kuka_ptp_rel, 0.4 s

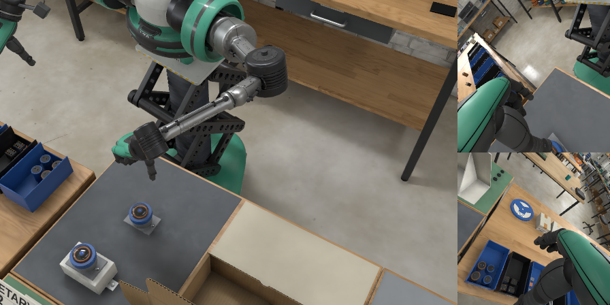R joints 117 11 -67 73 -113 102 -125, 560 15 1217, 0 0 -100, 100 0 0, 96, tips 15 -12 123, 21 106 124, 4 106 125, -13 107 122, -28 104 102. L joints -42 116 53 84 142 -88 -87, 471 319 1033, 1 1 -100, 18 98 1, 49, tips 15 -3 125, 15 -91 126, 6 -43 74, -10 -40 66, -22 -40 59. Torso joints 223. Base. Camera 914 952 2017, -48 -39 -78, -63 78 0

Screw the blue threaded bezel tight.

END
